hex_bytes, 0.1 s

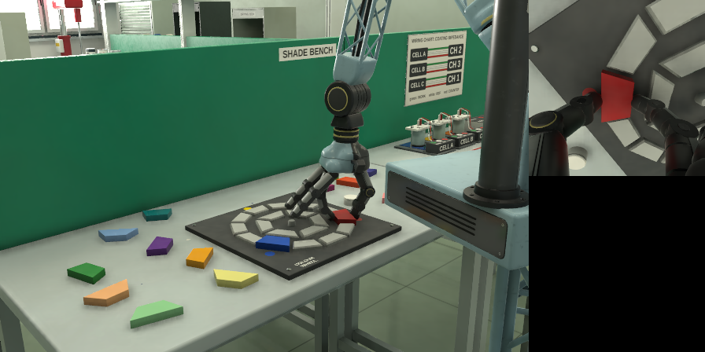R 179 470 1264, -3 100 0, -98 -3 -18, 37, tips 0 -32 177, 30 125 157, 0 29 179, -30 125 157. Base. Camera 496, -1 29 96, 100 3 0

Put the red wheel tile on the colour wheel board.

800800800800800800DAB80080080080080080080083080D800800800800800800
